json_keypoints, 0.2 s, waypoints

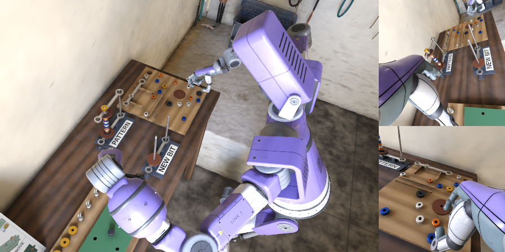R 403 -311 75, 1 38 -93, 100 -3 0, 23, tips 16 21 106, 17 73 108, 6 44 75, -10 40 66. L 479 326 266, 0 0 -100, -47 88 0, 96, tips 15 12 123, 21 -106 124, 4 -106 125, -13 -107 122. Base. Camera 214 745 1156, 11 -61 -78, -93 -34 13
{"right": {"points": [401.2, -356.6, 186.0, 381.2, -310.7, 74.9, 423.9, -312.1, 74.8], "thumb": [16.0, 20.6, 106.0], "index": [16.6, 72.9, 107.5], "middle": [6.3, 43.7, 74.8], "ring": [-9.9, 40.1, 66.5]}, "left": {"points": [478.4, 325.9, 386.5, 451.1, 377.1, 266.5, 505.9, 274.9, 266.5], "thumb": [15.1, 12.0, 123.1], "index": [21.1, -105.7, 124.2], "middle": [4.0, -106.2, 125.3], "ring": [-12.5, -106.9, 121.5]}, "base": [0.0, 0.0, 0.000]}

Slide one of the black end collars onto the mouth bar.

{"right": {"points": [397.6, -394.0, 160.1, 377.9, -348.5, 48.8, 420.3, -349.8, 48.8], "thumb": [16.3, 19.9, 106.2], "index": [16.7, 73.1, 107.3], "ring": [-9.9, 40.2, 66.6]}, "left": {"points": [478.3, 325.6, 386.7, 451.0, 376.9, 266.8, 505.8, 274.7, 266.7]}}
